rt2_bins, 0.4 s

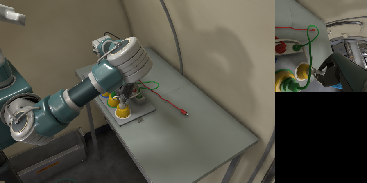R 414 -124 102, -36 -14 -92, 45 -89 -3, 1, tips 16 35 124, 16 58 126, 6 44 64, -9 41 58, -21 38 54. Base. Camera -13 -707 794, 49 56 -67, 75 -66 0

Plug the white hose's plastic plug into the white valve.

0 133 132 127 98 180 124 255 128 128 128 128 128 128 128 128 128 128 128 128 128 128 128 128 128 128
